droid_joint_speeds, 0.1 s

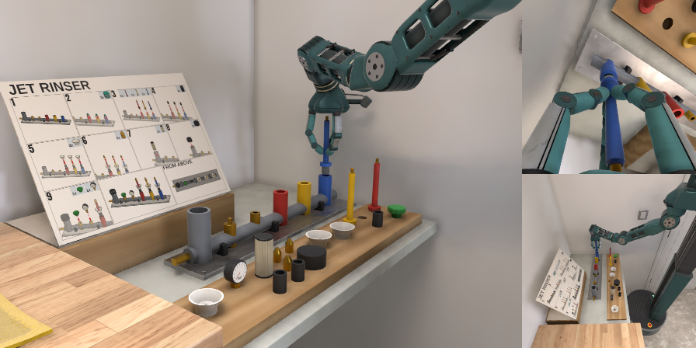R joints 2 48 54 -35 -86 -117, 639 -80 134, -3 2 -100, -37 93 3, 6, tips 0 -8 151, 10 6 152, -12 7 151. Torso joints 739. Base. Camera -339 673 382, 84 -48 -25, -50 -87 0

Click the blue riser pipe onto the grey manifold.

[0.00, -0.01, 0.02, 0.00, -0.01, -0.01, 0.73, 0.000, -0.010, 0.001, 0.000, 0.000, 0.000, 0.011, 0.000, -0.001, 0.000, 0.000, 0.000, 0.00]
